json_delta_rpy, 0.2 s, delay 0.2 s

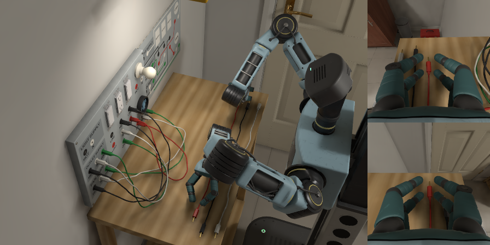R 370 -325 54, 1 -83 -56, -100 -1 0, 20, tips 19 -18 131, 19 18 131, -19 18 131, -19 -18 131. L 370 247 56, 4 83 -56, 100 -5 0, 20, tips 19 18 131, 19 -18 131, -19 -18 131, -19 18 131. Base. Camera 171 964 1169, 23 -66 -71, -94 -34 0

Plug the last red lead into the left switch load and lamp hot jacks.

{"right": {"position": {"x": -0.1, "y": 2.5, "z": -7.8}, "rotation": {"roll": -3.1, "pitch": -0.1, "yaw": 1.5}, "grip": 0.11, "thumb": {"thumb_x": 0.0, "thumb_y": 1.0, "thumb_z": 0.0}, "index": {"index_x": 0.0, "index_y": -1.5, "index_z": 0.0}, "middle": {"middle_x": 0.0, "middle_y": -1.0, "middle_z": 0.0}, "ring": {"ring_x": 0.0, "ring_y": 1.0, "ring_z": 0.0}}, "left": {"position": {"x": 1.0, "y": 1.0, "z": -8.0}, "rotation": {"roll": 3.1, "pitch": -0.4, "yaw": 0.0}, "grip": 0.10, "thumb": {"thumb_x": 0.0, "thumb_y": -1.2, "thumb_z": -0.1}, "index": {"index_x": 0.0, "index_y": 1.1, "index_z": -0.1}, "middle": {"middle_x": 0.0, "middle_y": 1.1, "middle_z": -0.1}}}
